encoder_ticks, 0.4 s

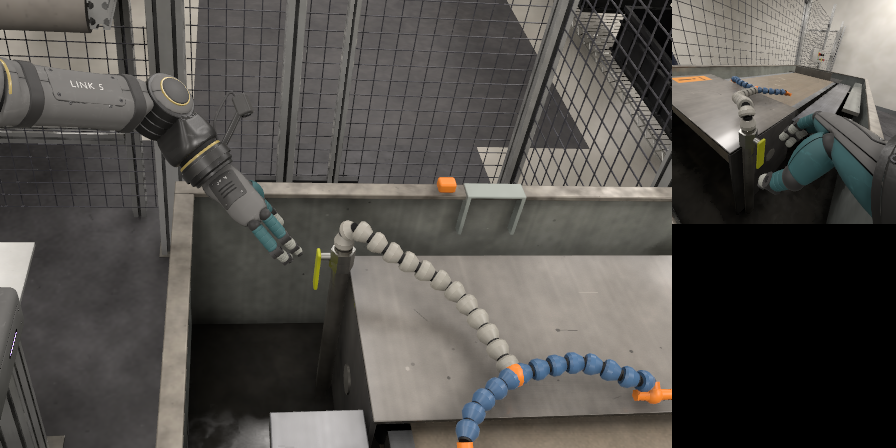R joints -3 13 31 104 -69 65 152, 538 105 1014, 62 7 -78, 24 -97 10, 53, tips 13 7 105, 18 72 106, 3 72 105. Torso joints 472. Camera 462 -596 1683, 14 73 -67, 99 -10 10
2017,2194,2396,3237,1259,2782,3781,53,13,7,105,18,72,106,3,72,105,472

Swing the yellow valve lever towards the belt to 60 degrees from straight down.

1986,2269,2380,3191,1230,2839,3905,53,13,6,105,18,72,106,3,71,105,472
